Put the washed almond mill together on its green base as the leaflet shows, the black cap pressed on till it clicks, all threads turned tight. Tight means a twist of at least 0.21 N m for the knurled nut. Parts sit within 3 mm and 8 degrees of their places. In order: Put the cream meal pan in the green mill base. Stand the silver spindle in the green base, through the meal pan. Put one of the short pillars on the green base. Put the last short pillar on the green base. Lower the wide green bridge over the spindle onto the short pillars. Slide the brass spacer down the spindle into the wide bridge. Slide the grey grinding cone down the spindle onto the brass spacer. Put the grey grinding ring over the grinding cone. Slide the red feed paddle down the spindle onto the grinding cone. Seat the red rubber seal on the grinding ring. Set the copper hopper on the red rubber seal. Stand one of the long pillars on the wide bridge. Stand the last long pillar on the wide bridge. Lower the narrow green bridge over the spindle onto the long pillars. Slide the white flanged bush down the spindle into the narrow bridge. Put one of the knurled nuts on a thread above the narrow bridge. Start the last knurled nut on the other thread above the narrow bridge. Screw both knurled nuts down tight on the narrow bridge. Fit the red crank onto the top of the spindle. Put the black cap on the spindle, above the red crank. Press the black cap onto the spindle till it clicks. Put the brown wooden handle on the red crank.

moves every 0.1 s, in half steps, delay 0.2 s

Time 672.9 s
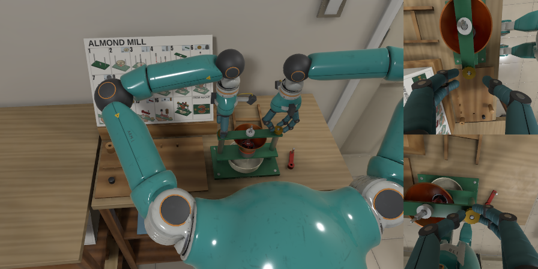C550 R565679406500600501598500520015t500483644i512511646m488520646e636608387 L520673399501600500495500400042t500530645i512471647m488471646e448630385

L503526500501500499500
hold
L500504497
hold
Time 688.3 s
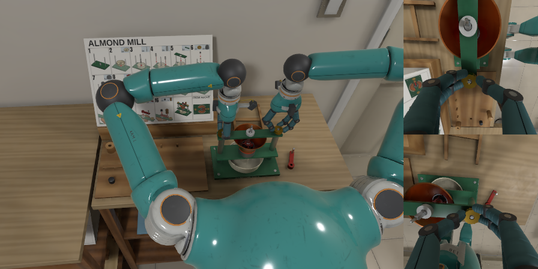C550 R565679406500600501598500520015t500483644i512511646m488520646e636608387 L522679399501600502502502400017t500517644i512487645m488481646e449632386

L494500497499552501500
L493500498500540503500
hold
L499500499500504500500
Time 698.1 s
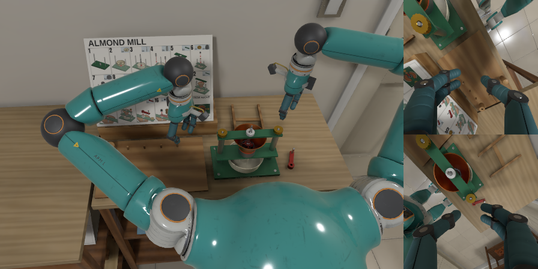C550 R566656404500600500546500589035t500473645i512526646m488526647e638608386 L487674391501600502451502413036t500527646i512474647m488474646e422634363

R517472495501430499500 L410526480500462500500e465494398
R523478492501430499500 L413528480499462501500
R527496491499430499500e522506491 L413532480499464501500
R527512491499430499500e524512491 L410538480500464500500
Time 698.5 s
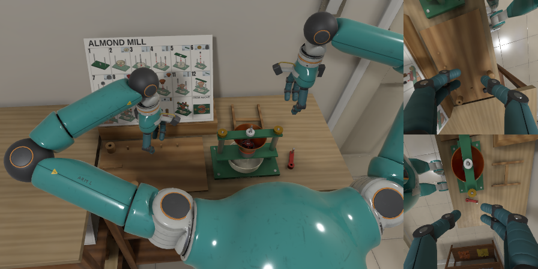C550 R570648403500600501495499600035t500473645i512526646m488526647e639609385 L467679387502600501477501403036t500527646i512474647m488474646e412633340

R523520492500430500500e524520496 L407544480500464500500
R519524493500430500500e520522501 L409550479500466500500
R516528496499430499500 L414558482500468500500
R513530496499430499500 L421564483499472501500
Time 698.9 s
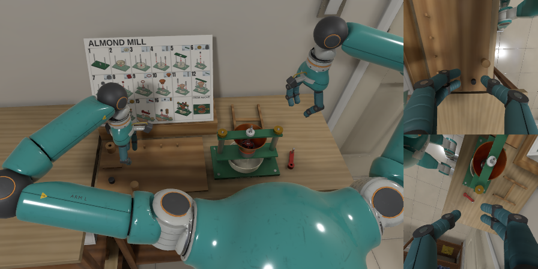C550 R575651401500600501445499584035t500473645i512526646m488526647e644612384 L447688382501600501504501400036t500527646i512474647m488474646e409631319

R513530496500430500500 L438566487499478501500
R511530498500430500500 L461562490501486501500
R510530496500430500500e513520502 L482550495501492501500
R509532497500430500500e513518499 L494534500
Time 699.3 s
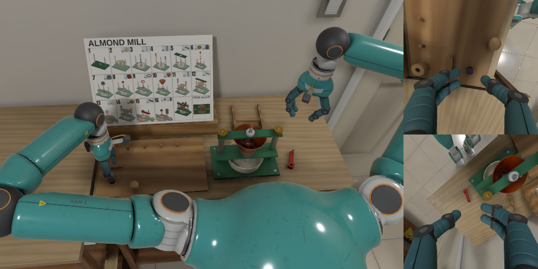C550 R578658400500600501411500545035t500473645i512526646m488526647e648617385 L432702379501600500523500403036t500527646i512474647m488474646e411629309

R509532497500430500500e510520502 L499518501
R509532497499430499500e511522503
R509530497500430500500
R507532499500430500500
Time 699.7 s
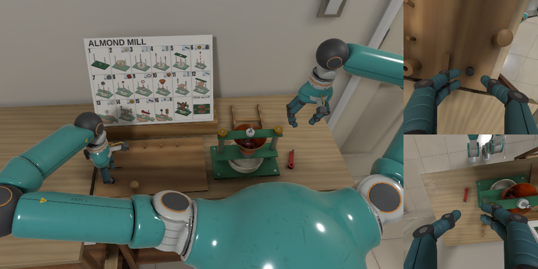C550 R580664399500600500400500494035t500473645i512526646m488526647e651622385 L430708379501600501525500403036t500527646i512474647m488474646e411629309

R507532499500430500500
R506534497500430500500
R506534497500430500500e508518500
R506534497500428500500e506516500
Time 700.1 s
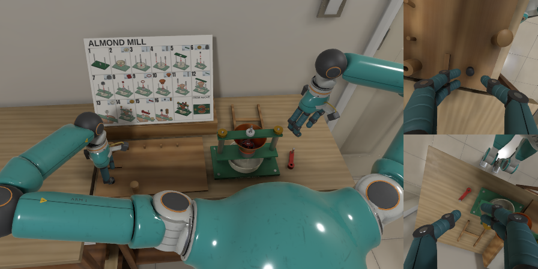C550 R581671399500600500417500445035t500473645i512526646m488526647e653627386 L430708379501600501525500403036t500527646i512474647m488474646e411629309

R506536500501428499500e508518500
R504538499500430500500
R504538499500430500500
R504540499500430500500
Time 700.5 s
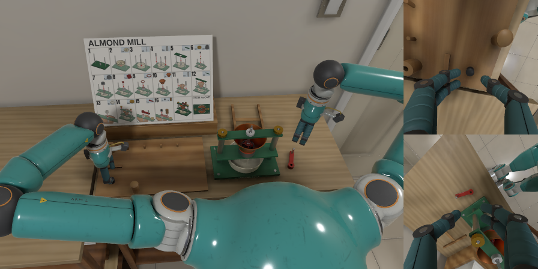C550 R583679398500600500457500410035t500473645i512526646m488526647e655631386 L430708379501600501525500403036t500527646i512474647m488474646e411629309

R504542499500430500500
R503544500500430500500
R503548500500432500500
R501552499500434500500
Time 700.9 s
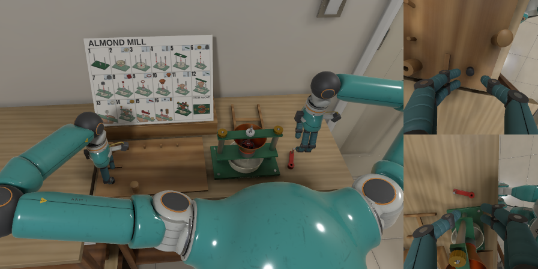C550 R584688398500600500508500400035t500473645i512526646m488526647e657637387 L430708379501600501525501403036t500527646i512474647m488474646e411629309

R501552499501442499500
R501550499501450499500
R501540501500466500500
R500532500500482500500
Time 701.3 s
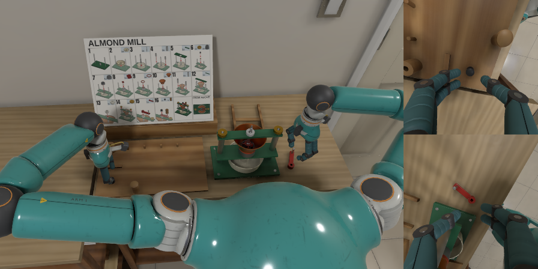C550 R584699398501600500552500415035t500473645i512526646m488526647e657644388 L430708379501600501525500403036t500527646i512474647m488474646e411629309

R500518500500492500500
hold
hold
hold
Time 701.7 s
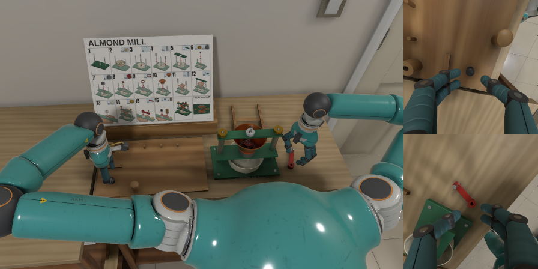C550 R584705398501600500563499422035t500473645i512526646m488526647e658648388 L430708379501600501525500403036t500527646i512474647m488474646e411629309

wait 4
R500512500 Lt500499500i500501500m500501500
R500528497501500501500
R500544497
R500554500 Lm500501500
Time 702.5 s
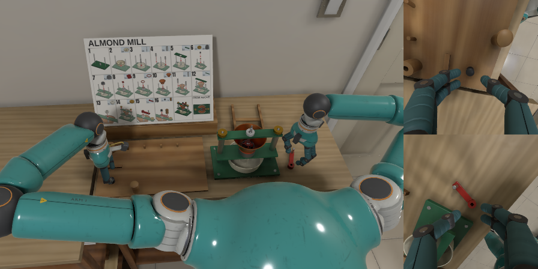C550 R584707398500600500563500422035t500473645i512526646m488526647e658648388 L430708379501600501525500403036t500527646i512474647m488474646e411629309

R500548500
R500534500
R500518500
hold
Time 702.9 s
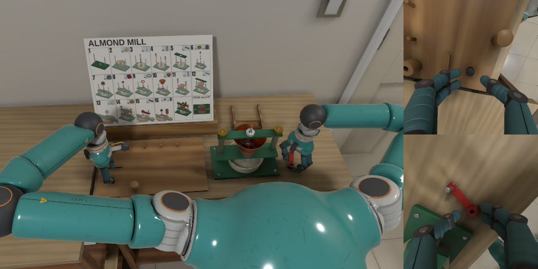C550 R584717398500600500563500422035t500473645i512526646m488526647e658654389 L430708379501600501525500403034t500526646i512475647m488475646e411629309

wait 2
Rt500505500i500495500m500495500
hold
Rt500505500m500495500
Rt500505500i500495500m500495500
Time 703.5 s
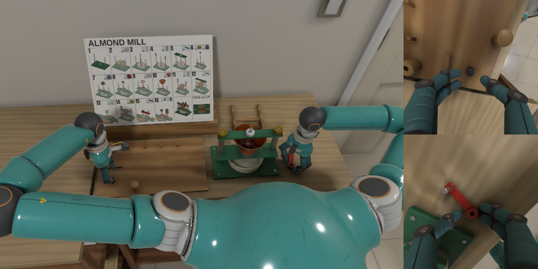C550 R584718398500600501563500422032t500475646i512524646m488524647e658655389 L430708379501600501525500403034t500526646i512475647m488475646e411629309

Rt500505500i500495500m500495500
Rt500505500m500495500
Rt500505500i500495500m500495500
Rt500505500i500495500m500495500
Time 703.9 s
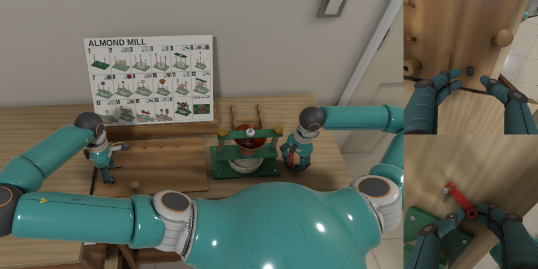C550 R584718398500600501563500422020t500481645i512518646m488518647e658655389 L430708379501600501525500403034t500526646i512475647m488475646e411629309

Rt500501500m500495500
Rt500504498i500498499m500497499
Rt500511495i500493497m500492496
Rt500519491i500488495m500487494
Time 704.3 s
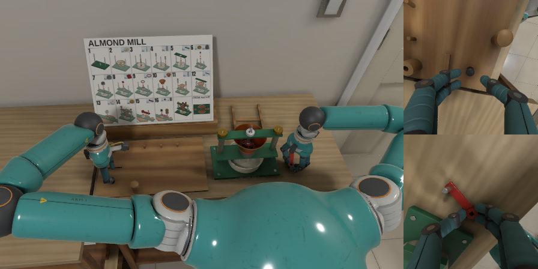C550 R584718398500600501563500422015t500483646i512515647m488515647e658655389 L430708379501600501525500403034t500526646i512475647m488475646e411629309

R500494500t500519491i500487494m500486494
R500482500i500487495
R500462500500502500500m500486494
R500444500499506501500i500487495
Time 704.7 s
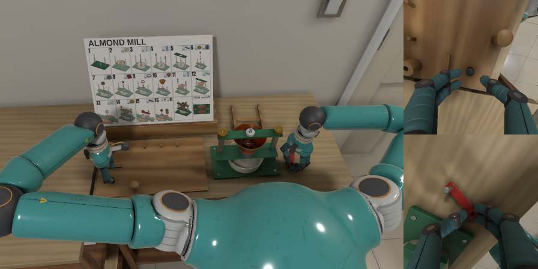C550 R584717398500600501563500422011t500486645i512514646m488514646e658655389 L430708379501600501525500403034t500526646i512475647m488475646e411629309

R497424500500514500500e496456498
R493408501500526500500e489450502
R486398502500536500500e483450508 L499502501e500498500
R480398502499544499500e474452513 Le499504501
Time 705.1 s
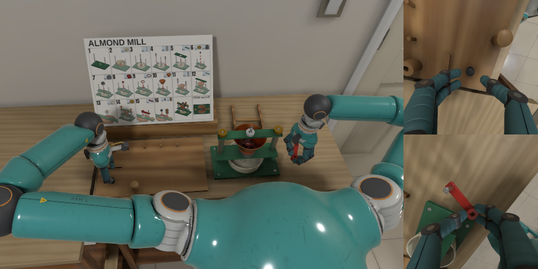C550 R584703398500600501557501418011t500486645i512514646m488514646e658649388 L430708379501600501525501403034t500526646i512475647m488475646e411629309

R470400503499550499500e461450520
R462402506500554500500
R452404507500558500500
R443412507500558500500
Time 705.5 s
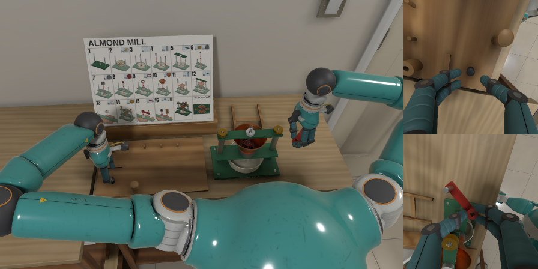C550 R578681398500600501525501403011t500486645i512514646m488514646e653638391 L430708379501600501525500403034t500526646i512475647m488475646e410629309

R432420509500558500500
R422428510500556500500e419442519
R413444510500552500500e416432507
R408464510500546500500e412444506
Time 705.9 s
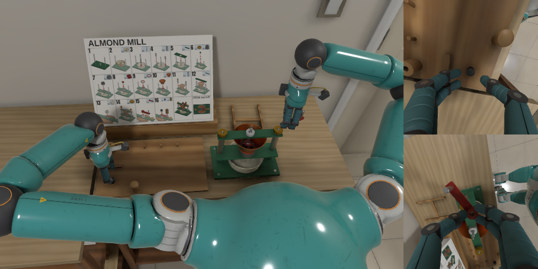C550 R565662400500600501482501402011t500486645i512514646m488514646e638627396 L430708379501600501525500403034t500526646i512475647m488475646e410629309

R418490512500536500500e426472509
R435520509500526500500e443496512
R462534506501516501500e470510512
R486534502e493510507
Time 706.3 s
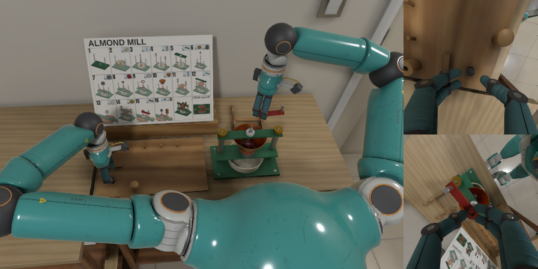C550 R547657403501600500453500412011t500486645i512514646m488514646e620616398 L430708379501600501525500403034t500526646i512475647m488475646e410629309

R497524500e503506503
R500510500e503506503
Re501504501
hold
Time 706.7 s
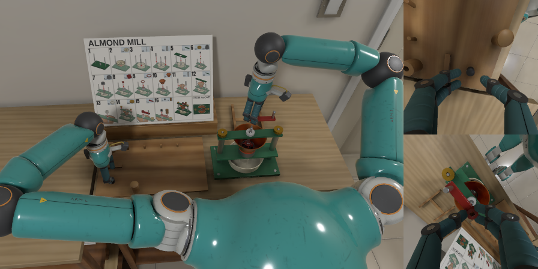C550 R543663403501600500448501414011t500486645i512514646m488514646e616618400 L430708379501600501525501403034t500526646i512475647m488475646e410629309

hold
R500506500499504499500
R500512500499508499500
R500518500499510499500
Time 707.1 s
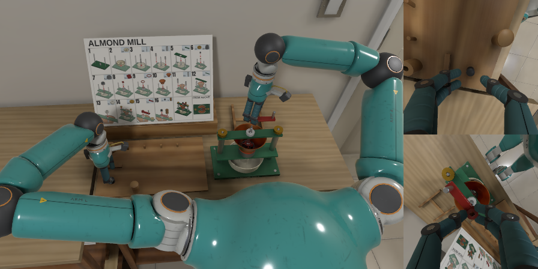C550 R543663403501600500448501414011t500486645i512514646m488514646e616618400 L430708379501600501525500403034t500526646i512475647m488475646e410629309

R500518500497512497500
R500520500497510497500
R500522500499508499500
R500526500
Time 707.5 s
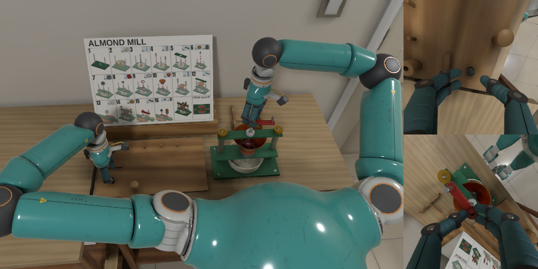C550 R543667403502600499442500419011t500486645i512514646m488514646e616619401 L430708379501600501525501403034t500526646i512475647m488475646e410629309

R500528500
R501522501500496500500
R500516500500492500500
R500512500500490500500
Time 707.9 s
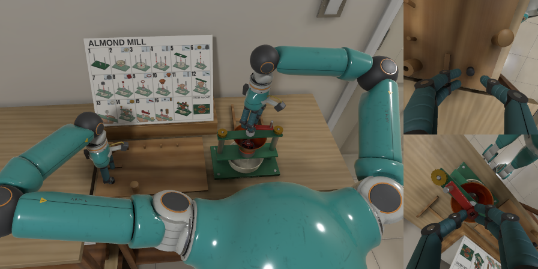C550 R543673403503600498440500420011t500486645i512514646m488514646e616622402 L430708379501600501525500403034t500526646i512475647m488475646e410629309

R500510500500490500500
R499508501500490500500
R499506501500492500500
R500504500
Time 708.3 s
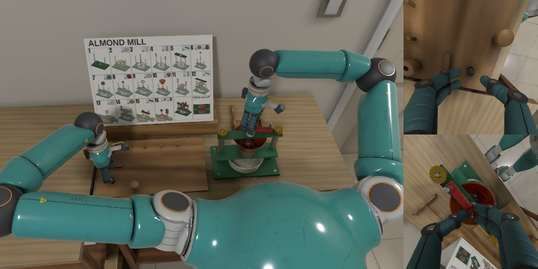C550 R543675403503600498446500416011t500486645i512514646m488514646e616624403 L430708379501600501525500403034t500526646i512475647m488475646e410629309

hold
hold
Rt500513495i500490496m500489496
Rt500504499i500496499m500496499
Rt500499500i500501500m500501500
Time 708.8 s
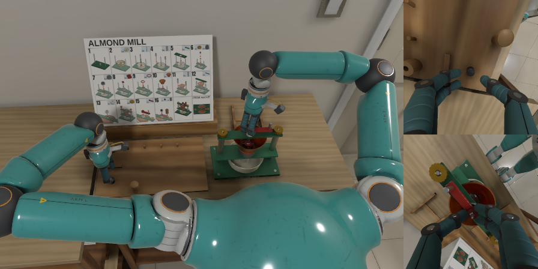C550 R543676403503600498448500415011t500486645i512514646m488514646e616625403 L430708379501600501525500403034t500526646i512475647m488475646e410629309

Rt500498500i500502500m500502500
Rt500497499i500504500m500503500
Rt500496500i500504500m500504500
Rt500487500i500513500m500514500
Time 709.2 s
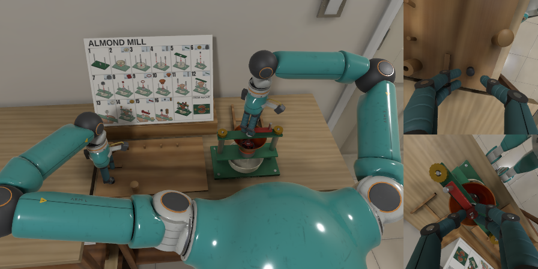C550 R543676403503600498448500415015t500484645i512516646m488516646e616624403 L430708379501600501525500403034t500526646i512475647m488475646e410629309

Rt500484500i500515500m500516500
Rt500487500
Ri500507500
hold
